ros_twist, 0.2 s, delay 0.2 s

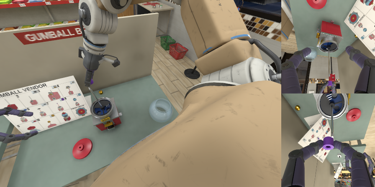R 419 -96 386, 32 35 -88, -77 64 -2, 17, tips 0 -17 146, 0 17 146. L 429 150 334, -2 -50 -87, 100 -3 -1, 76, tips 0 47 146, 0 -46 147. Base. Head -44 53. Camera 71 -51 665, 43 -42 -80, -70 -71 0

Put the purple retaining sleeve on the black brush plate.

right_twist: {linear: {x: 0.001, y: 0.001, z: -0.007}, angular: {x: 0.00, y: 0.01, z: 0.03}}
right_gripper: {position: 0.003}
right_thumb: {thumb_x: 0.000, thumb_y: 0.000, thumb_z: 0.000}
right_index: {index_x: 0.000, index_y: 0.000, index_z: 0.000}
left_twist: {linear: {x: 0.000, y: -0.002, z: 0.001}, angular: {x: 0.00, y: 0.00, z: 0.00}}
left_gripper: {position: 0.076}
left_thumb: {thumb_x: 0.000, thumb_y: 0.000, thumb_z: 0.000}
left_index: {index_x: 0.000, index_y: 0.000, index_z: 0.000}
cmd_vel: {linear: {x: 0.000, y: 0.000}, angular: {z: 0.00}}
head: {pan: 0.00, tilt: 0.00}
